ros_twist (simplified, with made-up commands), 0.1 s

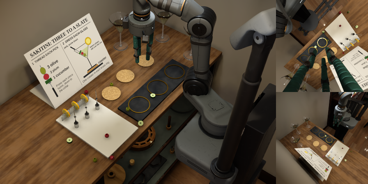R 437 24 358, 0 -1 -100, 1 100 -1, 38. Camera -268 945 1369, 42 -54 -73, -78 -62 1

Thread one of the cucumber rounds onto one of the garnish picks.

twist: {linear: {x: 0.055, y: 0.247, z: 0.002}, angular: {x: 0.00, y: 0.00, z: 0.00}}
gripper: {position: 0.038}
